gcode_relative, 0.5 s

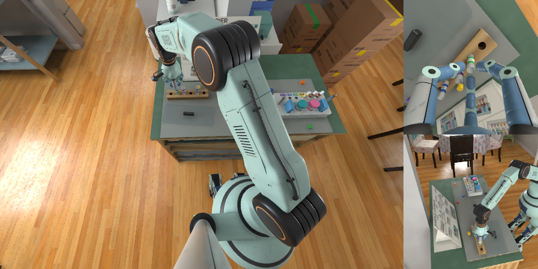R 534 325 921, 0 0 -100, 98 19 0, 23, tips 0 -19 146, 17 10 147, -17 10 147. Base. Camera 29 208 1493, 36 -2 -93, -4 -100 0

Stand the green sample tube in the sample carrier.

G91 G1 X0.1 Y0.1 Z-15.7
